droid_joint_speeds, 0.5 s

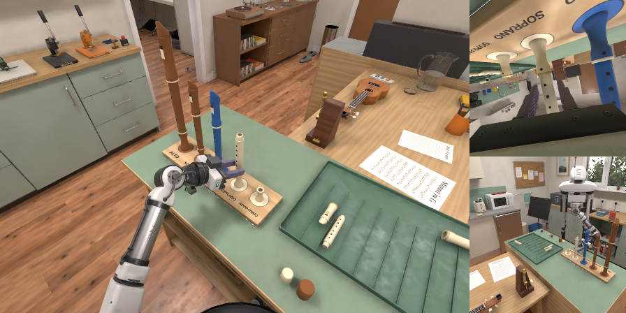R joints -83 44 79 111 -93 -58 46, 763 22 113, 54 -77 -34, 82 58 0, 37. Torso joints 670. Base. Camera 252 4 646, 72 3 -69, 5 -100 0

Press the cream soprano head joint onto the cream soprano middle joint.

[-0.17, 0.00, -0.04, 0.07, -0.10, -0.14, 0.04, 0.66, 0.001, 0.000, 0.000, 0.000]
